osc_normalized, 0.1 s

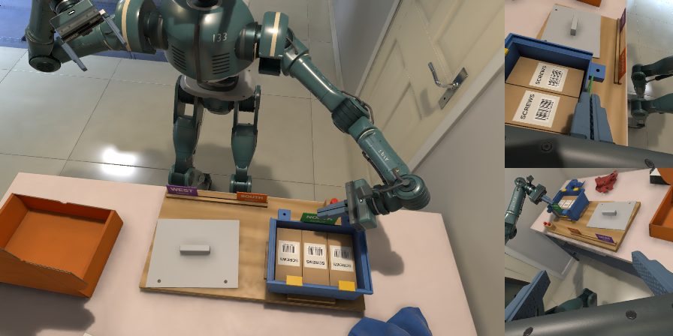R 267 -215 367, 49 68 -54, 67 -69 -26, 110. L 533 401 179, 5 -77 -64, -100 -6 -1, 1. Base. Camera 906 240 868, -57 -4 -82, -14 99 5

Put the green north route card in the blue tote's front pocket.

[0.000, 0.000, 0.000, 0.000, 0.000, 0.000, -1.00, 0.003, 0.000, -0.047, 0.000, 0.000, 0.000, 1.00, 0.000, 0.000, 0.000]
